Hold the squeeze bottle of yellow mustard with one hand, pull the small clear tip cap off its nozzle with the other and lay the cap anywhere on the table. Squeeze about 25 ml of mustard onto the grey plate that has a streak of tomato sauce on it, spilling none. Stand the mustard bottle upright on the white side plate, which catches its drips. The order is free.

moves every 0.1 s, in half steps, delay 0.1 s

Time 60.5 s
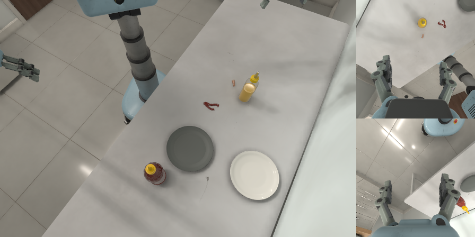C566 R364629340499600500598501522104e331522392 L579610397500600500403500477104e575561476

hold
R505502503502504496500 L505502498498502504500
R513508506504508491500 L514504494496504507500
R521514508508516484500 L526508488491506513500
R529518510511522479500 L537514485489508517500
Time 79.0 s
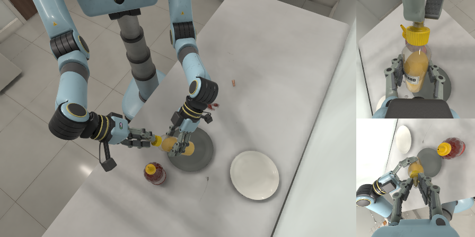C566 R473643294565576504425565484013e408620364 L488664294455572448456533584052e500642400

R478472500 L502498501
R473468500
R471468499
R474470498
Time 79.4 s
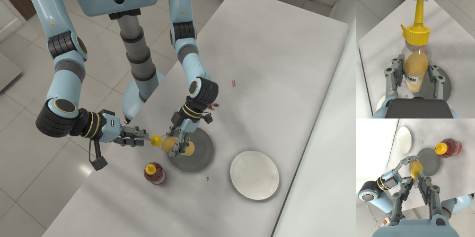C566 R468637293565576504425565484013e407620363 L488664294455572448456533584052e500642400

R484480501
hold
hold
hold
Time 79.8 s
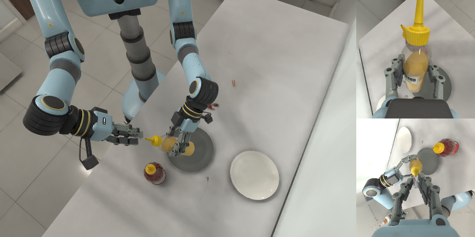C566 R466634293565576504425565484013e405619362 L488664294455572448456533584052e500642400

R491514496498504504500
R479532492497508505500
R464554486497514510500
R454568484497518514500
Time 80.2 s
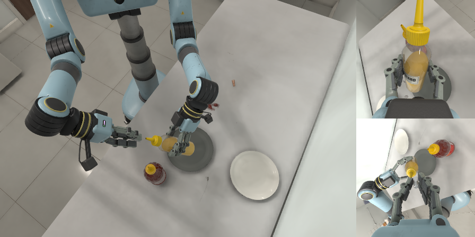C566 R463638292563578501423563486013e404621362 L488664294455572448456533584052e500642400

R448580483498520517500
R445586484497520519500
R442588486498520521500
R438588489498520521500
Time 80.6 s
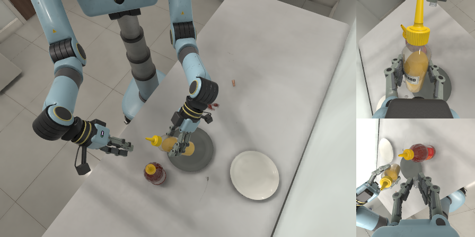C566 R452655289553585492415553497013e401629366 L488664294455572448456533584052e500642400

R438588494497520523500
R441590497499518524500
R442590500500516527500
R443590503500516527500
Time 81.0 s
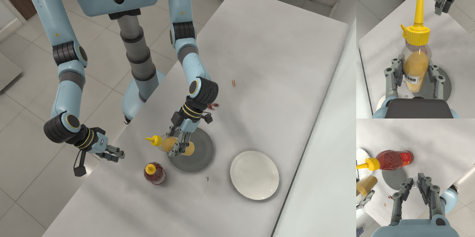C566 R438676287534593486407536510013e397637371 L488664294455572448456533584052e500642400

R445592506501514530500
R447592511502512532500
R453592514503510533500
R461592516503506530500
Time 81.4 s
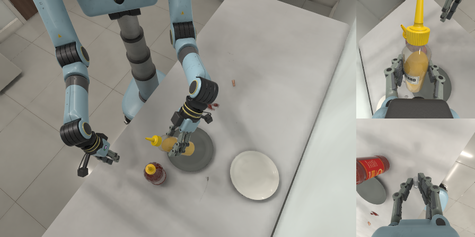C566 R427695289513598486403515519013e397640374 L488664294455573448456533584052e500642400

R478584513501502521500
R491572509500502509500
R498554504
R499536502500500500500
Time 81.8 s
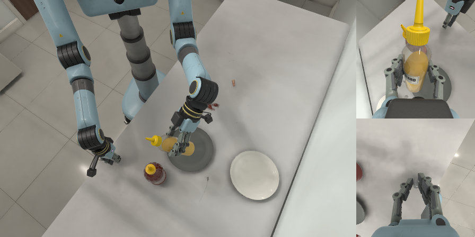C566 R424711291503599487402506520013e398639373 L488664294455573448456533584052e500642400

R502516501
hold
R501506503
R501506503500500500500
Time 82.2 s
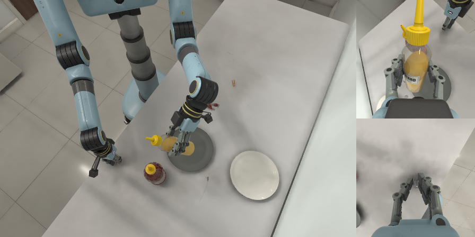C566 R424712291503599487402506520013e398638373 L488664294455572448456533584052e500642400

hold
R501506503500500500521
L500498500498498504500
R501500503 L500498500496494512500
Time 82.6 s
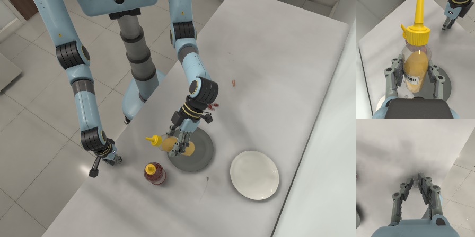C566 R424713291503599487402505520019e399639373 L488664294455572448456533584052e500642400

R500476500 L501498503495492520500
R496456503 L501496503492490525500
R478442504 L501492503491488531500
R453440512 L501488503492488534500
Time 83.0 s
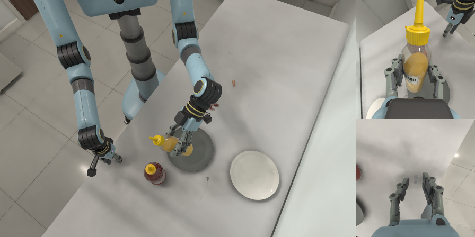C566 R424708291503599486402506520034e398640374 L488664294448563442447529579052e502645402

R426454519 L503484504492488534500
R410470524 L502484505493488532500
R401480524 L502482505493486532500
R401480524 L504480506494488535500
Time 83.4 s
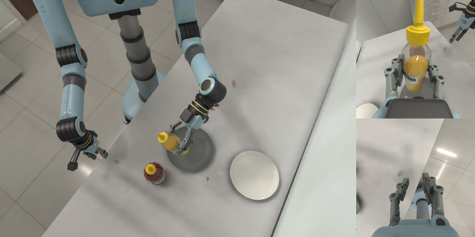C566 R406699296503599486402506520034e387650381 L488661295440544434432516572052e505649409

R405480524 L504476504494488535500
R413484521 L506478505494488535500
R431488517 L505476507495488533500
R451490513 L507476508496490534500
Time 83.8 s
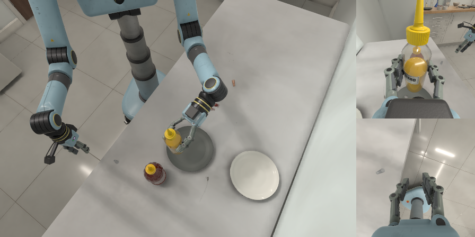C566 R390696300503599486402506520034e376653385 L489657295437529428425503566052e507652412

R474492507 L508474506496490534500
L508478506496490530500
L506482505497492523500
L506486505498496517500
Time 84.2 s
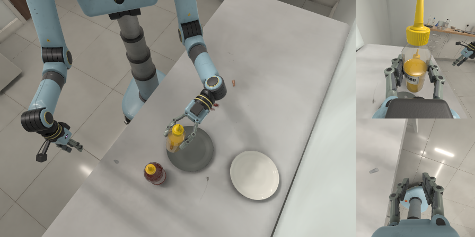C566 R386695301503599487402506520034e370654386 L491653296438513423421487560052e508654417

hold
hold
hold
L497496501499500502500
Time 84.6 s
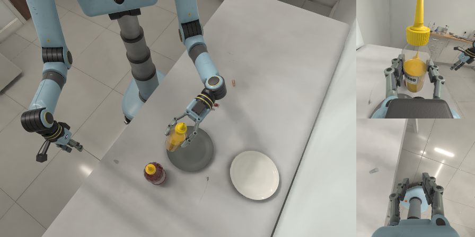C566 R386695301503599487402506520034e371654386 L492652297438510422422483560052e508655418

hold
hold
R499500502
R499508502e500508500 L499506502e500508500
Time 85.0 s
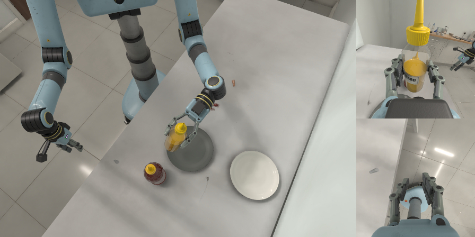C566 R386695301503599487402506520034e371654386 L491652297438509422422482560052e508655418

R499522502e500522500 L499520502e500522500
R499536502e500538500 L500538500e500538500
R499548502e500546500 L500548500e500546500
R499556502e500548500 L502554501e499548502
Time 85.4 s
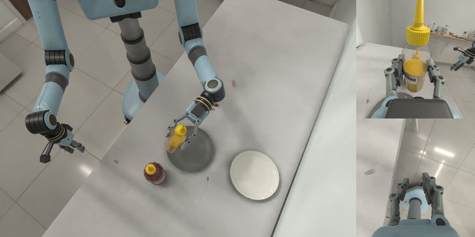C566 R386700301503599487402506520034e370658386 L491658297438509422422482560052e508659418

R500550500e500546500 L501548503e499548502
R500546500e501546498 L499546502e500548500
R500542500e499546497 L500542500e500548500
R499544502e498548499 L500542500e500548500
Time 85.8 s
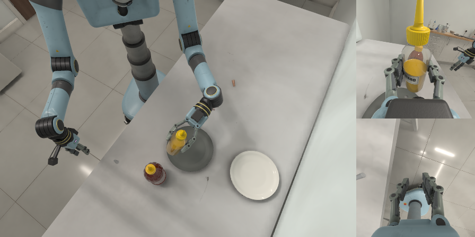C566 R386712301503599487402506520034e370670386 L491670297438509422422482560052e508671418

R499540502e499546497 L500538500e500548500
R501542503e499546497 L499540502e500548500
R500540500e499546497 L499540502500500500500e500548500
R500540500e499546497 L499538502e500548500
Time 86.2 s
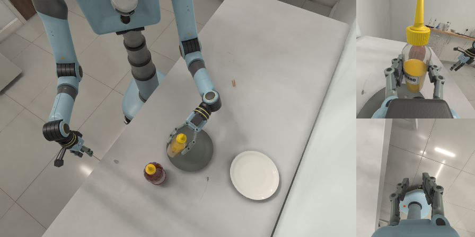C566 R386720301503599487402505520034e370677386 L491677297438509422422482560052e508679418

R500530500e498544495 L500528500e501546498
R500516500e498532495 L500514500e501534498
hold
L501496503
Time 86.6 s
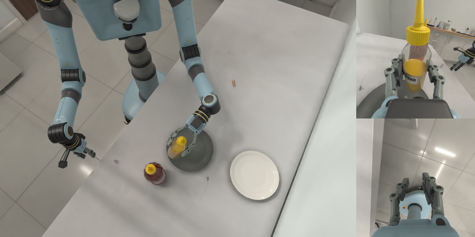C566 R386725301503599487402506520034e370686385 L491682297439509422422482559052e508688418

hold
hold
hold
L499498502517498524500
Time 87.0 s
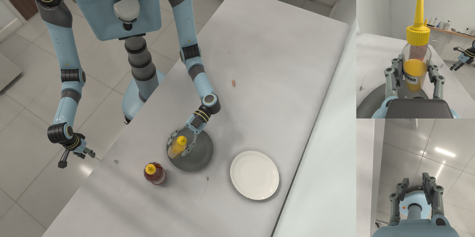C566 R386725301503599487402506520034e370686385 L492682297438509422422482560052e508688418

L499498502537494550500
L499498502554492570500
L500498500561490580500
L500498500564490586500
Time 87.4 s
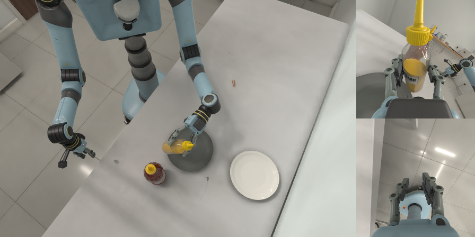C566 R386725301503599487402506520034e370686385 L492682297438510422434440545052e508688418

L500498500565490589500
L499498502566490587500
L499498502566490587500
L499498502566490587500
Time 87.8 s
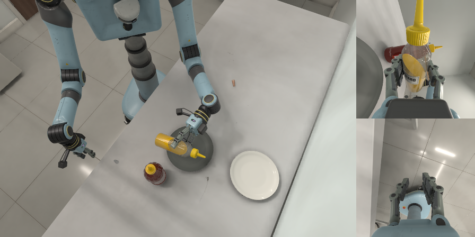C566 R386725301503599487402506520034e370686385 L492682297439510421482402502052e508688418

L500498500565490589500
L500498500565492589500
L499498502566492587500
L499498502566490587500
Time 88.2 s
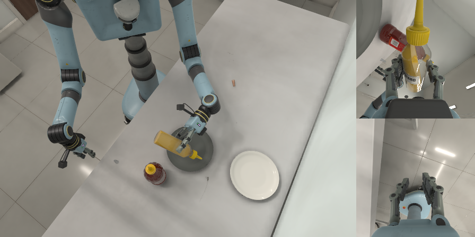C566 R386725301503599487402506520034e370686385 L491682297438509422542420458052e508688418

L499498502565490584500
L500500500558492576500
L502498501546494564500
L502498501528494539500
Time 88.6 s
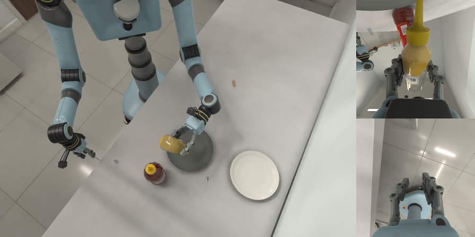C566 R386725301503599487402506520034e370686385 L492682297438509422576484438052e508688418

L499498502
hold
L499498502500500500500
hold
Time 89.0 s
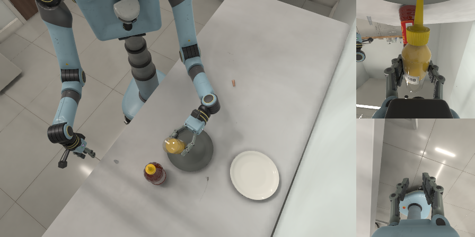C566 R386725301503599487402506520034e370686385 L491682297439509421578492438052e508688418

hold
L500498500500500500508
hold
hold
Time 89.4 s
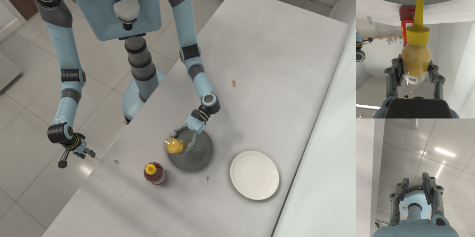C566 R386725301503599487402506520034e370686385 L492682297439509421578492438052e508688418

hold
hold
hold
L499498502500500500490
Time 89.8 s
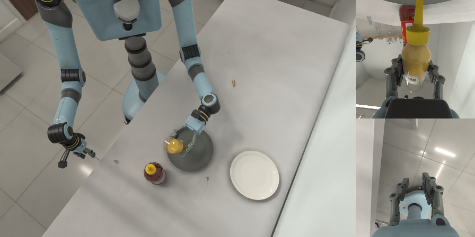C566 R386725301503599487402506520034e370686385 L492682297439509421578492438052e508688418

hold
hold
hold
hold
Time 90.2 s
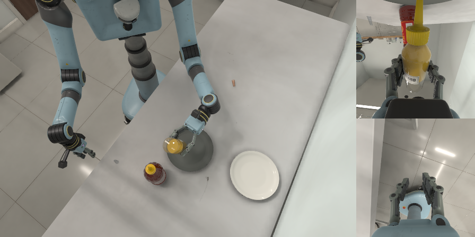C566 R386725301503599487402506520034e370686385 L491682297439509421578492438052e508688418

hold
hold
hold
hold
